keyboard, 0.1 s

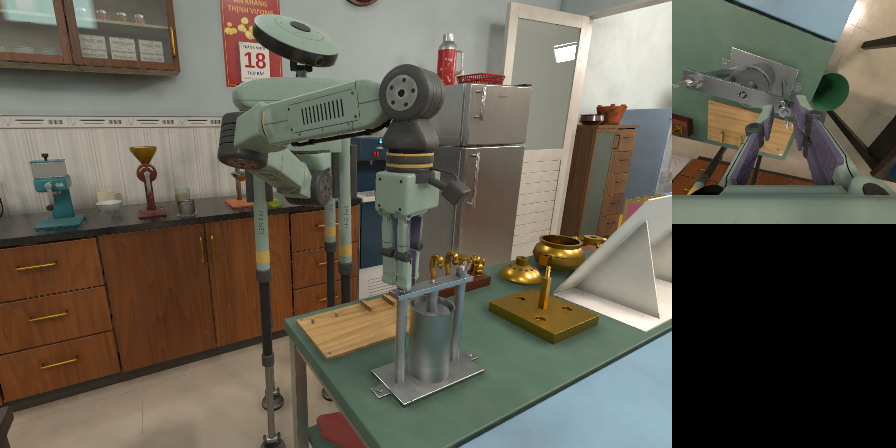R 100 206 501, 0 100 0, -71 0 -71, 25. Base. Camera 397, 0 26 97, 100 1 0

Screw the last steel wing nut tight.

> d2 r4 w2 x25
